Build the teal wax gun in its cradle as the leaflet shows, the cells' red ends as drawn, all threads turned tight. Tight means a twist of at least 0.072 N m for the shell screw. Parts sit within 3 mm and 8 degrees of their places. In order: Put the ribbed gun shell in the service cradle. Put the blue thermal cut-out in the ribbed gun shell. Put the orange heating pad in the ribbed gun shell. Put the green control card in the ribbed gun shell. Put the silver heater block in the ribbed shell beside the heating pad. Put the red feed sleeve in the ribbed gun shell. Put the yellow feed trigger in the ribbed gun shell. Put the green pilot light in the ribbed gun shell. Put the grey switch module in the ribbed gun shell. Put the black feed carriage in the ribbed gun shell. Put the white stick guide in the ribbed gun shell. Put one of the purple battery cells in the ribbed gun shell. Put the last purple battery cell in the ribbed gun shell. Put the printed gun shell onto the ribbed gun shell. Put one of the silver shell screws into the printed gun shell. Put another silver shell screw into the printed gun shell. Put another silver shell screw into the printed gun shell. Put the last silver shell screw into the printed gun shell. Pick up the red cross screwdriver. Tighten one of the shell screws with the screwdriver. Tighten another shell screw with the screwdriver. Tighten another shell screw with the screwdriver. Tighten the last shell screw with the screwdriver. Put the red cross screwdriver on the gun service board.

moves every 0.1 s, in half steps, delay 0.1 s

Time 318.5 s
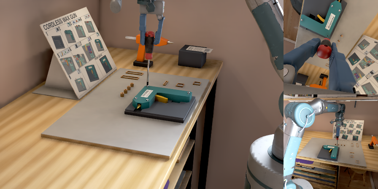C520 R506602668500600496407501536031e577530608

R513502512504626499500
R516502511502626499500
R515502506503628497500
R513502504503620497500
R508500500503578497500
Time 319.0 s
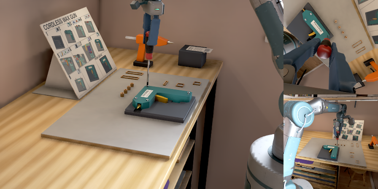C520 R508602670498600499488500599031e580528607

R504502499502532499500
hold
hold
R499496498502494501500
R495490496502480501500
R490490493500442500500
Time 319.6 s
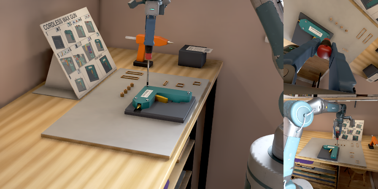C520 R508602671498600500496500600031e580528607

R488494490500402500500
R490500485500380500500
R492498483499376502500
R495496480499378502500
R499496481498378501500
